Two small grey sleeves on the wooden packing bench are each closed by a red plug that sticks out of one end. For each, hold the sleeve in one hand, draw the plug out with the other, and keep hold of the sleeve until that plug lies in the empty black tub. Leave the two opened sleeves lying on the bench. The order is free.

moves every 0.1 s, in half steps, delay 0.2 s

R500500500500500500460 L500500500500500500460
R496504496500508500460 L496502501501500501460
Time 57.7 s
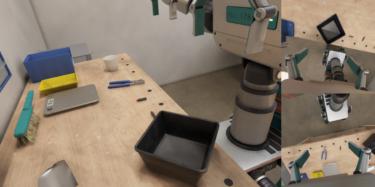C530 R517530447500600500534500406144e506490526 L536530345500600500466500594144e594491290

R490512487500520500460 L493506504503500500460
R478524474500544500460 L482516510509498503460
R470538460500574500460 L471526516513496504460
R462548450500598500460 L461534523519494507460
R458552446500612500460 L455538526521494507460
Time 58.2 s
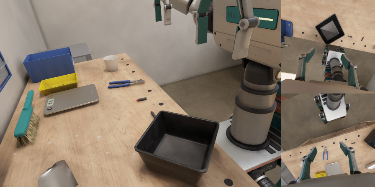C530 R516532445500600500521500402087e506491525 L535531346499600502466498594103e593492289

R458554446500616500475 L455538529523494508460
R459554447499618501500 L454538531523494508465
R461556448499618501500 L455536532526494508500
R459558450499618501500 L454538533526492508500
R459560450499618501500 L454536533526492508500
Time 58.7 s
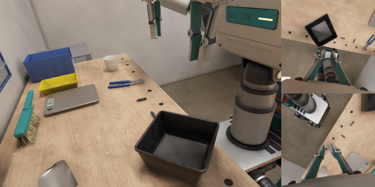C530 R508542434500600501449501414027e500496516 L526538352495599516463483591022e588501287

R461560451500620500500e472554457 L455536535524494507500
R464562451500620500500e472560454 L455534535524494507500
R464564454499620501500 L455534538524494507500
R467568457500618503500 L455534538524494507500
R467568457500618503500 L455534538524494507500
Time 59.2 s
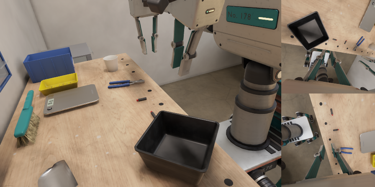C530 R501553425501600500405501470027e494506507 L518544358490595530460469586022e584511285

R470570460500618500500 L455534538524494507500
R472572462499620501500 L455532538526494508500
R474576467499620501500e485576469 L457532539524494507500
R477578469499620501500e487582471 L457532539524494507500
R480578475500614500500e490582476 L458530538523494505500
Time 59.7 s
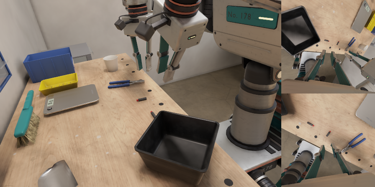C530 R494568416500600500416500555027e490518499 L509552366484588545458452577022e580522285

R485576480500604500500e494576480 L461528535523496505500
R490568487500582500500e497566489 L468520530518496504500
R494560492500554500500 L478516523
R499544496 L486510514506498503500
R499526499500512503500
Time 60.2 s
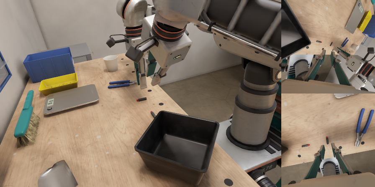C530 R490582412501600500471500596027e488533495 L501557373480580557457441568022e577532286

hold
L500500500501500501500
R500500500500500500500
hold
L500500500
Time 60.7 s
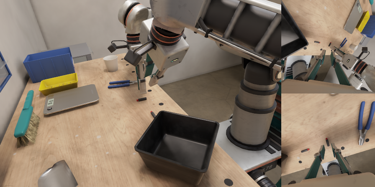C530 R490587412500600500480500598027e488537495 L500558374479579558458439567022e576534286

R500504500
R500512500500498500500
R500526497
R501536499500496500500
R501542499500496500500
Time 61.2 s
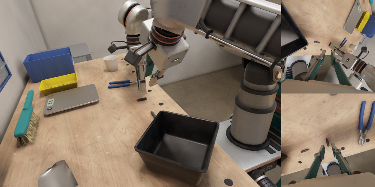C530 R490588412500600500479500598027e488538495 L500558374479578558458439567022e576534286

R500542500
R500536500
R500528500
hold
hold
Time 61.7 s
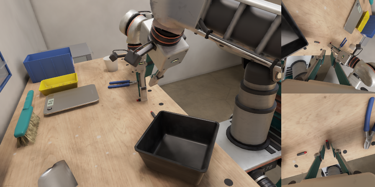C530 R490595412500600500477500597027e488542495 L500558374479578558458439567022e576534286

hold
R500502500500500500472
hold
hold
hold
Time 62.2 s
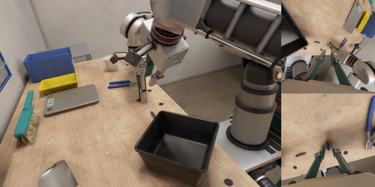C530 R490596412500600500477500597026e488543495 L500558374479578558458439567022e576534286

hold
hold
R500484500497496500500 L499500504
R500468500494488497500 L497500509501502501500
R500454497482462496500 L493500519501504504500
R500450497470434493500 L489500528503506506500
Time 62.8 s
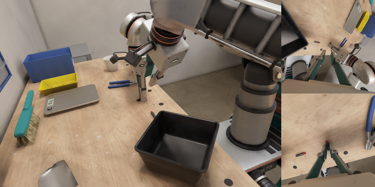C530 R490596412500600500476500597010e488543495 L500558374479578558458439567022e576534286

R500452494459414497500 L488500536504506507500
R500454494453406499500e507526573 L487502540504506507500
R501454493448404505500 L487504537504508507500
R500454492445404511500 L487506537504508510500
R498454490444406518500 L487508537504508510500
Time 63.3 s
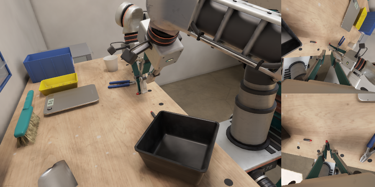C530 R490586411507598480435520574010e489543504 L498558380478576561463436567022e574535288

R497454489442408522500 L487508537504508510500
R497454486440410528500 L487512537504508510500
R495456485438414532500 L488514536504508510500
R494462483441422535500 L488516533503506508500
R494468483447434535500 L491516527504506507500
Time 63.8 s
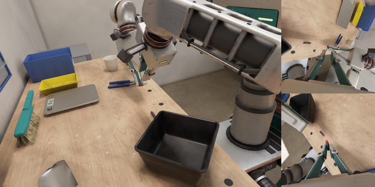C530 R490577408517586452404525511010e491549517 L495560387477573564471432567022e570538291

R494476483457450531500 L492514520503504506500
R494486486468466522500 L495512511
R496492490 L496506507
hold
R500500497496496501500
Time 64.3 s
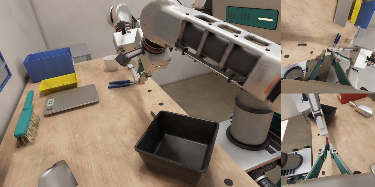C530 R489572405523572435405502469010e494555524 L493563392476571566476430567022e568541293

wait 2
R500500500500500500500
hold
L499504504
L497510509
L495518517
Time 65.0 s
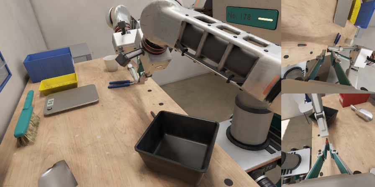C530 R489572405524571433406500466010e495557524 L493563392476571566476430567022e568542293

L493524521
L493522521
L493516516
hold
L499504504
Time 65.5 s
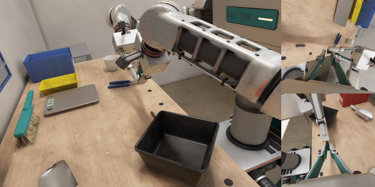C530 R489572405524571433406500466010e495557524 L493566395476571566476430567022e566543295

hold
L500502500500500500478
L500500500
hold
hold
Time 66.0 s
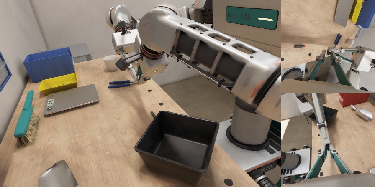C530 R489572405524571433406500466010e495557524 L492567396476571566476430567022e565544295

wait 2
L500498497
L501494496
L503490491
L505484486
L507476479
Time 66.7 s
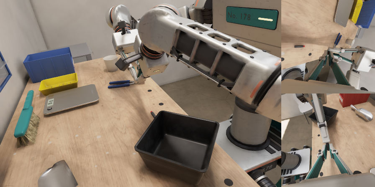C530 R489572405524571433406500466010e495557524 L492567396476571566476430567006e565544295

L509474476
L508476477
L507480481
L505488489
hold
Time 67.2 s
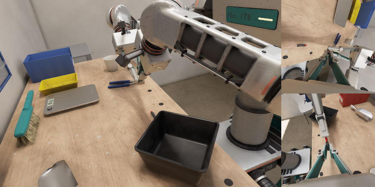C530 R489572405524571433406500466010e495557524 L493563392476571566476429567006e567542293

hold
hold
hold
R500504503504506496500 L504500487499498499500
R503510506511512491500 L511500472499494496500
R503516508521528481500 L524500443494482489500
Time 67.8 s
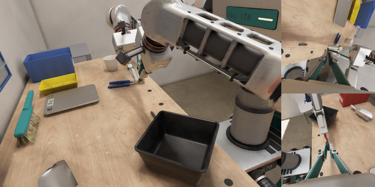C530 R489572405524571433406500466010e495557524 L494562391476571566476430567006e568541292

R503520508532542473500 L537500416491472480500
R504524510542560462500 L545500396488462475500
R503526511549572458500 L550504387487456471500
R503528511553582457500 L552504386485452469500
R503528511553588459500e484474454 L550506384484450471500
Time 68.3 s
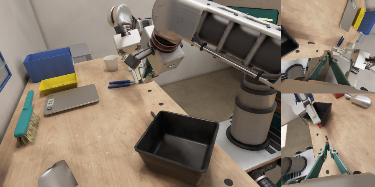C530 R489575406521577440402516486010e494554522 L498561380474575560462434565006e576538286

R503528511553592462500 L550508384484448473500
R503528511552594467500 L550512384485448475500
R502528510549596472500 L549520386488452480500
R502528510548598476500 L546530392490460485500
R502528507545600482500 L531558422493474490500
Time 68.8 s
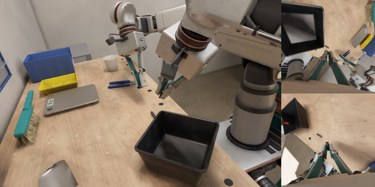C530 R490581409515590459421536550010e491550515 L508563357471585543431450552006e590532278

R502528507545602485500 L515586456
R500528506542604491500 L501606487
R499528507541604495500 L494608503
R500526506537598499500e497490439 L492596509
R500524506531586502500 L493580510
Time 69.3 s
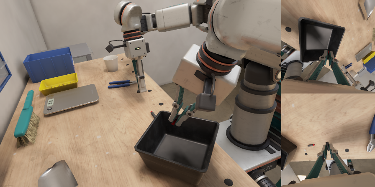C530 R490586410507598481477520595010e489545504 L514575343470589534419457541006e601535274

R500526503523564505500 L495558509
R500528503516542504500 L497540506
R501520501509522503500 L499524501
R501512501
hold
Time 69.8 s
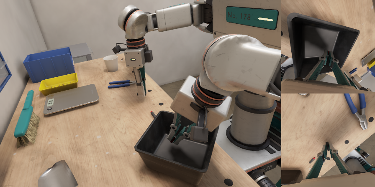C530 R490591411500600499530501595010e489544494 L513590344470589534419457541006e601542274

R500502500500502500500
R500500500
hold
L500500500500500500510
hold
hold
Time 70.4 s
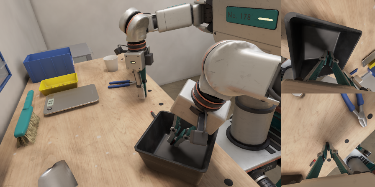C530 R490593411500600500535500594010e489544493 L512591344470589534419457541006e601542274

hold
L500498500
L500486500
L499470499
L498440493
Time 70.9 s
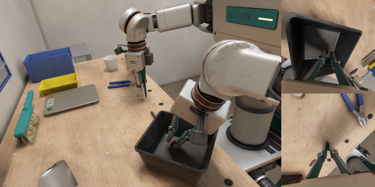C530 R490593411500600500535500594010e489544493 L512591344470589534419457541016e601542274

L497412489500500500506
L497392480
L495388473
L497406472
L497432475
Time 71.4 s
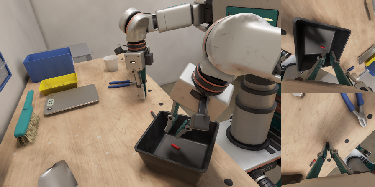C530 R490593411500600500535500594010e489544493 L512579343470589534419457541022e600537274

L498462484
hold
hold
hold
hold
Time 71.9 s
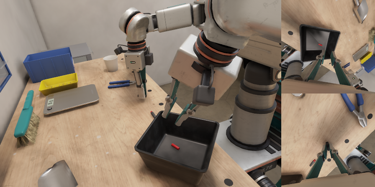C530 R490593411500600500535500594010e489544494 L511566339470589534419457541022e600532274

R500504500
R500510500
R500516500
R500520500
R500518500
R500514500500500500517
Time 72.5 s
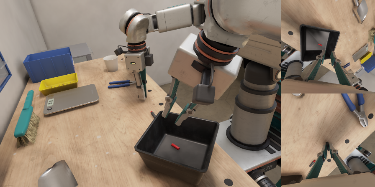C530 R490594411500600500535500594010e489545494 L511566339470589534419457541022e600532274

hold
hold
R500502500
hold
hold
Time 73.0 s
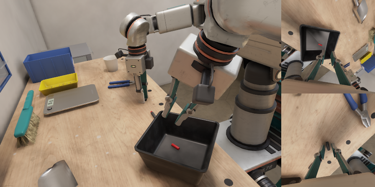C530 R490596411500600500535500594028e489547494 L511566339470589534419457541022e600532274

R501484499
R503466491500504500500
R509440467500528500500
R520424439500556500500e503452433 L501498499
R532432403500582500500e509454401
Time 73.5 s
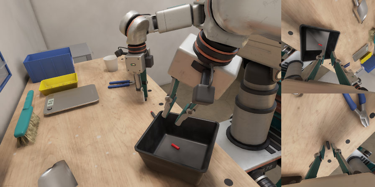C530 R490594410500600500536500593028e489546493 L511566339470589534419457541022e600532274

R542454382500598500500e518462381
R542482376500600500500e525476379
R537500386500594500500e529488389
R528512416499574501500
R520518444499552501500
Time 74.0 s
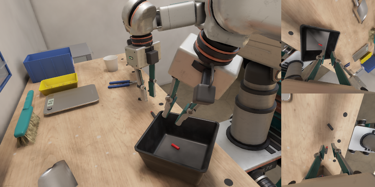C530 R497584391501600501580499560028e491538475 L512566338470589534419457541022e600532274

R511516472499530501500
hold
hold
hold
hold
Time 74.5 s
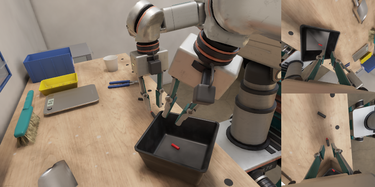C530 R500586382500600501594500534028e494539464 L512566338470589534419457541022e601532274

hold
R497508500
R499518501
R499530501500502500500
R499540501
R500542500
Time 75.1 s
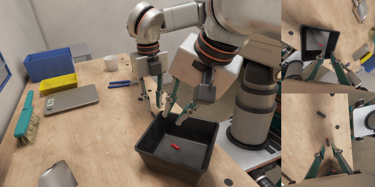C530 R500588382500600500594500534028e494540464 L512566338470589534419457541022e601532274

R500542500
R500532500
R500524500
hold
hold
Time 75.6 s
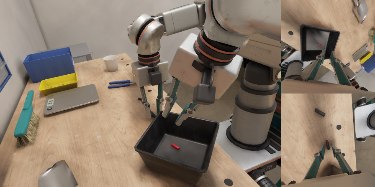C530 R500595382500600500594500533028e494545465 L512566338470589534419457541022e601532274

hold
R500500500500500500472
hold
hold
hold
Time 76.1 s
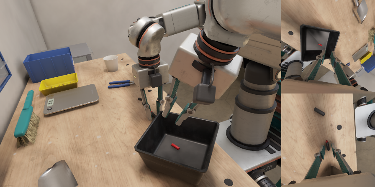C530 R500597382500600500594500533018e495546465 L512566338470589534419457541022e601532274

hold
hold
R500482500499498499500 L499498504500502500500
R500464500497488500500 L497496509501504501500
R499446499490460499500 L495492517503512503500
R501438499483428497500 L492488523504518507500
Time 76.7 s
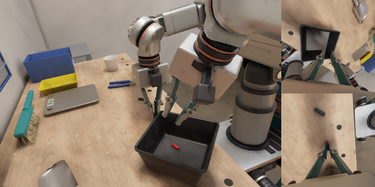C530 R500595382500600500594500534010e494546465 L511566339470589534419457541022e600532274

R500440497474404498500 L491486527506522508500
R500446497470392499500 L491486530506524508500
R500452497469388503500 L491486530506524508500
R500454497468388508500e487498548 L491486533507524510500
R500456497465388513500 L489486531507524510500
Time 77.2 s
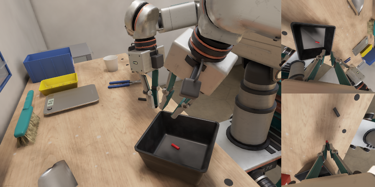C530 R500584382504599488565507576010e492540471 L510564343471587540427453549022e598532275

R500458497464388518500 L489488531506524511500
R500458497462390522500 L489488531506524511500
R501456496461390526500 L491490533507524513500
R501456496458394529500 L492492531507524513500
R500456494458394532500 L491492533507524513500
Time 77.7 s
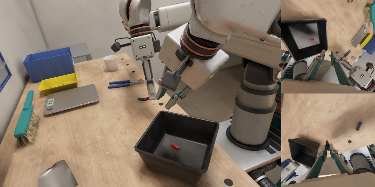C530 R500576381510595470494531595010e490539480 L508561349473583549439446558022e595533276

R499458496457396536500 L489494531507524513500
R498460493455398540500 L489498534507522513500
R498466490454400545500 L489500531506522514500
R497478486451402548500 L491502533507522515500
R497498486451406550500e502544535 L489506531507522515500
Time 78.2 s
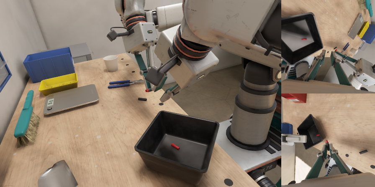C530 R500568380516587453428543555010e489539489 L506560356474578557454438564022e592536277

R496516487451408553500e504558537 L489510531507522515500
R497526489451418553500e506562537 L491512527507520513500
R497532492457428550500 L492512523507516513500
R500526494464444540500 L493510519504512510500
R499522496475462529500 L496508513504508507500
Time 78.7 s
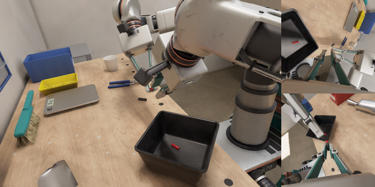C530 R499568378522576439402519489010e489547496 L504562362476573564470432567022e589539279

R500514497486478517500 L497506509501506504500
hold
R500502500497496503500
R500502500
L500500500
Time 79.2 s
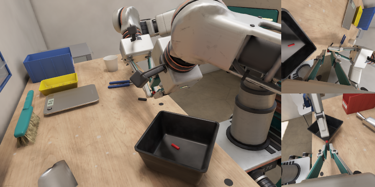C530 R499572377524571434406500467010e490553500 L503563364476571566476429567022e588542279

hold
L500500500
L499504504
L496510510
L495518517
L493522521
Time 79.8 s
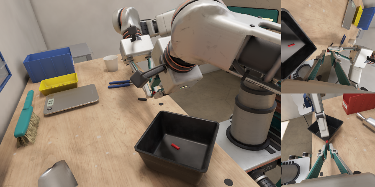C530 R499572377524571433406500466010e490553500 L503563364476571566476429567022e588542279

L495520520
L495516517
hold
hold
hold
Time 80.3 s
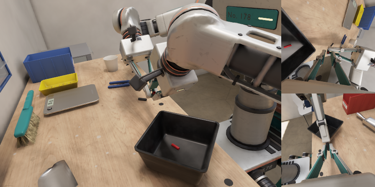C530 R499572377524571433406500466010e490553500 L502566367476571566476429567022e586543280

L500500500500500500478
hold
hold
hold
hold
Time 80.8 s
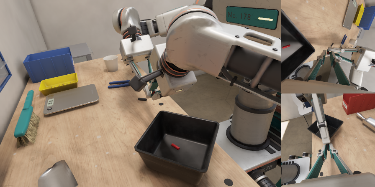C530 R499572377524571433406500466010e490553500 L502567368476571566476429567009e586544281

hold
R500500500
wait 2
L500498497
L501496496
L503490491
L505484486
L507476479
L509474476
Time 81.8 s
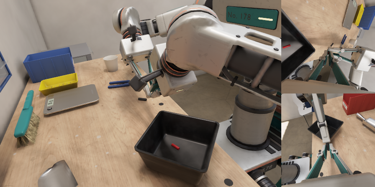C530 R499572377524571433406500466010e490553500 L502566367476571566476429567006e586544280

L508476477
L508480480
hold
hold
L500498497
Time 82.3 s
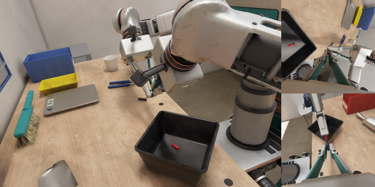C530 R499572377524571433406500466010e490553500 L504562363476571566476429567006e589541279

hold
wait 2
R500506503504500501500 L504500484499492496500
R502512507509500503500 L506500465496482487500
R502522513519500507500 L513502432488462475500
R502528516530500512500 L518504406482442464500
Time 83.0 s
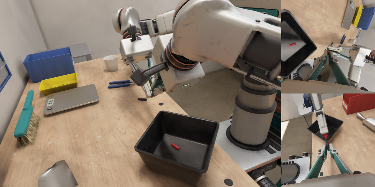C530 R499572377524571434406500466010e490553500 L504561362476571566475430567006e589541279

R500536520543500516500 L521508389479428458500
R500542520551500519500 L522514382477420458500
R500546520556500520500 L521536386481426465500
R498548520558500520500 L515562401484438473500
R498548520560500522500 L506598436490460485500
